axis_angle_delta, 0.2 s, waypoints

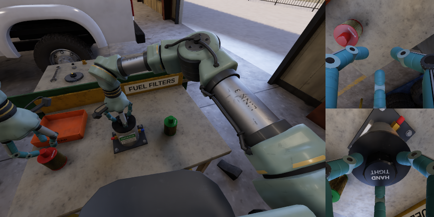R 489 113 162, 0 0 -100, 94 35 0, 57, tips 0 -36 146, 33 17 146, -32 19 146. L 365 345 223, 0 0 -100, 0 -100 0, 38, tips 0 27 147, 24 -14 146, -24 -14 146. Base. Camera 106 -8 607, 69 -10 -72, -15 -99 0

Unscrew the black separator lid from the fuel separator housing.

right position: 0.1 -0.1 -0.2; rotation: -0.07 0.01 -1.00 0.5; gripper: 6.0; thumb: 0.0 -0.2 0.0; index: 0.0 0.2 0.0; middle: -0.1 0.0 0.1
left position: 0.0 0.0 0.0; rotation: 0.78 -0.62 -0.01 0.1; thumb: 0.0 0.0 0.0; index: 0.0 0.0 0.0; middle: 0.0 0.0 0.0
base: 0.0 0.0 0.0
